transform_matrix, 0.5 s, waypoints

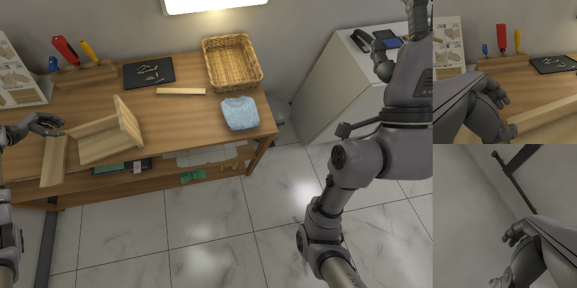R 525 -286 1330, 100 -5 -1, 2 14 99, 68, tips 14 5 124, 24 88 126, 5 88 125, -15 88 121, -37 89 109. L 575 602 888, 20 -48 -85, -93 -37 0, 36, tips 15 -21 124, 23 -72 125, 5 -72 125, -13 -73 121, -34 -73 109. Base. Head 0 66. Camera 220 0 1528, 41 0 -91, 0 -100 0
right matrix: 0.053 0.016 0.998 0.525 0.989 0.140 -0.054 -0.286 -0.141 0.990 -0.009 1.330; gripper: 0.068; thumb: 0.014 0.005 0.124; index: 0.024 0.088 0.126; middle: 0.005 0.088 0.125; ring: -0.015 0.088 0.121; little: -0.037 0.089 0.109
left matrix: 0.318 -0.928 0.196 0.575 -0.792 -0.373 -0.483 0.602 0.522 -0.001 -0.853 0.888; gripper: 0.036; thumb: 0.015 -0.021 0.124; index: 0.023 -0.072 0.125; middle: 0.005 -0.072 0.125; ring: -0.013 -0.073 0.121; little: -0.034 -0.073 0.109
base: 0.000 0.000 0.000
head: 0.000 1.150

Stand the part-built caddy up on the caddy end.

right matrix: 0.053 0.016 0.998 0.525 0.989 0.140 -0.055 -0.286 -0.141 0.990 -0.009 1.330; gripper: 0.069; index: 0.024 0.087 0.125; middle: 0.005 0.089 0.125; little: -0.037 0.089 0.110
left matrix: 0.319 -0.927 0.195 0.585 -0.793 -0.374 -0.480 0.573 0.519 -0.002 -0.855 0.837; ring: -0.013 -0.072 0.121; little: -0.033 -0.073 0.109
